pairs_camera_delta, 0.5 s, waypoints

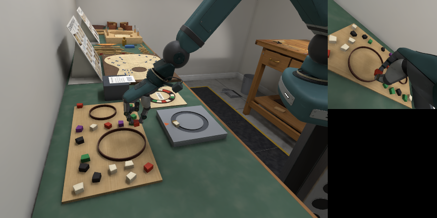R -88 35 624, -7 86 51, -99 3 -17, 5, tips 15 33 125, 16 61 126, 7 44 65. Base. Camera 429, 6 -86 -51

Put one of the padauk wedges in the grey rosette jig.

position x=+112 y=-28 z=+70 rotation rx=-1.1 ry=+6.6 rz=+3.3 grip=-5 thumb thumb_x=+0 thumb_y=+7 thumb_z=-2 index index_x=+1 index_y=-7 index_z=-2 middle middle_x=+0 middle_y=+0 middle_z=+0 | base forward=+0 left=+0 turn_left=+0.0
